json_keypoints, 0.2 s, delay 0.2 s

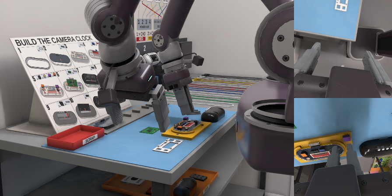R 347 -338 827, -34 4 -94, -11 -99 0, 18. L 336 76 900, -5 -50 -87, -99 11 -1, 94. Base. Camera 71 734 1089, 35 -92 -20, -93 -35 0
{"right": {"points": [387.5, -342.1, 939.9, 349.0, -318.5, 827.0, 344.8, -356.7, 827.0]}, "left": {"points": [341.7, 136.0, 1004.1, 279.3, 82.7, 899.7, 392.5, 70.3, 900.4]}, "base": [0.0, 0.0, 0.000]}

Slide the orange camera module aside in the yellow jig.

{"right": {"points": [384.7, -256.7, 942.1, 346.3, -230.5, 829.3, 341.5, -273.6, 829.3]}, "left": {"points": [341.9, 136.8, 1004.0, 279.5, 83.4, 899.5, 392.7, 71.0, 900.3]}}
